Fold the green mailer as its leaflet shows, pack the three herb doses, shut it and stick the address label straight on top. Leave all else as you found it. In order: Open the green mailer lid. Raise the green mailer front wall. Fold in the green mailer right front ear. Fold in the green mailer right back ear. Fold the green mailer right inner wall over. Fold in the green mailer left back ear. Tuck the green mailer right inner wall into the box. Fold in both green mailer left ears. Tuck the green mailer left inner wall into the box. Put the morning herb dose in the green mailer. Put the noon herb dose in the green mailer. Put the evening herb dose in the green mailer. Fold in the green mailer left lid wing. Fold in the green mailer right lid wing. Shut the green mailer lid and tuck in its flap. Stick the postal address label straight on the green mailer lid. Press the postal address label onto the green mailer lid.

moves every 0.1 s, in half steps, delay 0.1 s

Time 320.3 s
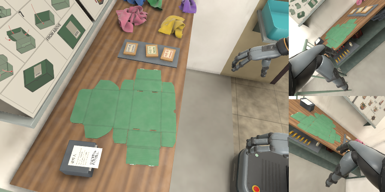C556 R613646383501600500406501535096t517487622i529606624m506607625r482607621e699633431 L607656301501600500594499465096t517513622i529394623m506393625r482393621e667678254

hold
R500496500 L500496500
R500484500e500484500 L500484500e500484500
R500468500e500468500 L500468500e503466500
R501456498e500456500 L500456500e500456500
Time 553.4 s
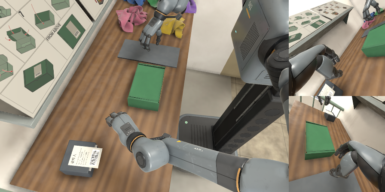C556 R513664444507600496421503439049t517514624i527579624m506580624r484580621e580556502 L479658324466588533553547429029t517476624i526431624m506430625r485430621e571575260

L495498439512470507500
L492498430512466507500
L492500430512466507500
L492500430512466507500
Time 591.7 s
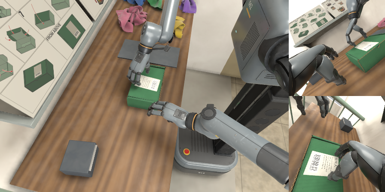C556 R499676395508599508440511421059t517505624i527580625m506580625r484580621e545581480 L519669342458586528579550466076t517500624i528407625m506407624r483407621e606598257

R501524506t500501500i500498500m500499500
Rt500504500i500496500m500498500
R502516507t500504500i500496500
R502516507502500497500
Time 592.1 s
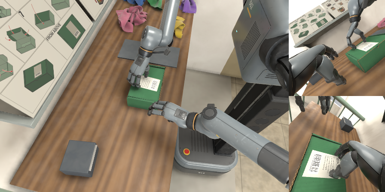C556 R499678394506600507440509421050t517511624i526578625m506578624r484580621e546583481 L519669342457586528579550466076t517500624i528407625m506407624r483407621e606598257

Rt500502500i500502500m500502501
R506516512m500504501
R507516520i500503500
R509514529m500503502
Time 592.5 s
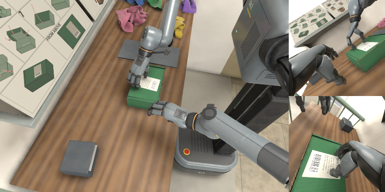C556 R499678395505600506440508420049t517514624i527580624m506579624r484580621e546583482 L519669342457586528579550466076t517500624i528407625m506407624r483407621e606598257

R511514535
R512514538e512488514
R511516540i500498500m500498501e509486514 L499500502
R511516540m500497501
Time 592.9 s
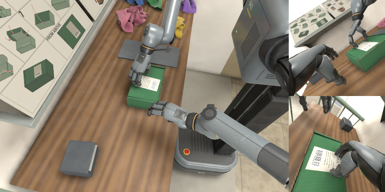C556 R501677399505600506440508420052t517514624i527581625m506583624r484580621e549582485 L519669342457586528579550466076t517500624i528407625m506407624r483407621e606598257

R512516538m500496501
R512516538
R512514538m500495501
R510508537m500494501
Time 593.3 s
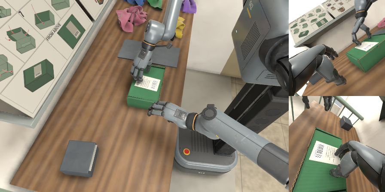C556 R502678405505600506440508420051t517514624i527580625m506583624r484580621e552580488 L519669342457586528579550466076t517500624i528407625m506407624r483407621e606598257

R509490529
R510474524502502497500t500496499i500504500m500501501r500504500
R516464539498506499500t500490499i501509500m500510500r499509500
R528468560496512499500t500486500i501514500m500516499r499514500
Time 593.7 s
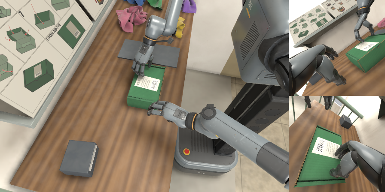C556 R504674413506600507439510421052t517512623i527582625m506579625r484582621e558574494 L518669342458586528579550466076t517500624i528407625m506407624r483407621e606598257

R538474577493516500500t500483500i501512500m500519499r499515499
R542480588491518499500t500487500i501512501m500517500r499516499
R541484589491518499500t500490499
R541484587494518498500
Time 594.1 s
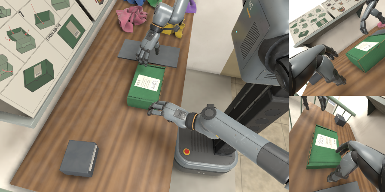C556 R512669427507600501431506428088t517494624i528597625m506600625r483599621e573571503 L519669342458586528579550465076t517500624i528407625m506407624r483407621e606598257

R541482587494518498500i500503499r500501500
R537484579493516500500
R521492545496510499500
Ri500501500
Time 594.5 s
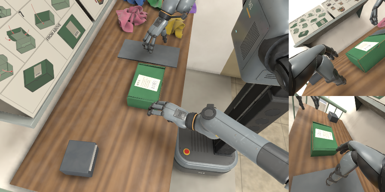C556 R521665447507600494421501438096t517489623i529603624m506604625r482604621e597565509 L519669342458586528579550466076t517500624i528407625m506407624r483407621e606598257

R497502500
hold
hold
hold
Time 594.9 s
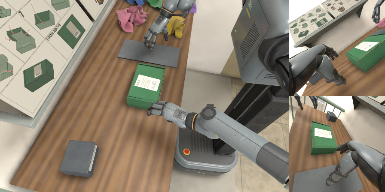C556 R521665448507600494421502439096t517489623i529604624m506604625r482604621e597565508 L519669342458586528579550466076t517500624i528407625m506407624r483407621e606598257

hold
hold
hold
hold
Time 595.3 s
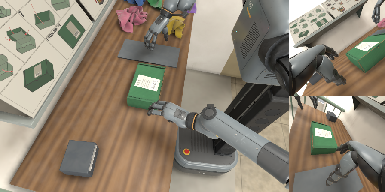C556 R521665448507600494421502439096t517489623i529604624m506604625r482604621e596565508 L519669342458586528579550466076t517500624i528407625m506407624r483407621e606598257

hold
hold
hold
hold
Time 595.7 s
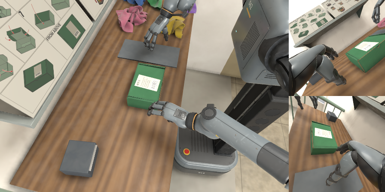C556 R521665448507600494421502439096t517489623i529604624m506604625r482604621e596565508 L519669342458586528579550466076t517500624i528407625m506407624r483407621e606598257

hold
hold
hold
hold
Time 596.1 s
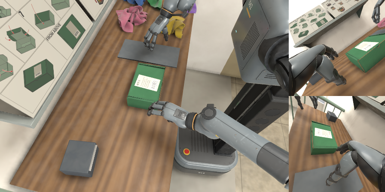C556 R521665448507600494421502439096t517489623i529604624m506604625r482604621e596565508 L519669342458586528579550466076t517500624i528407625m506407624r483407621e606598257

done
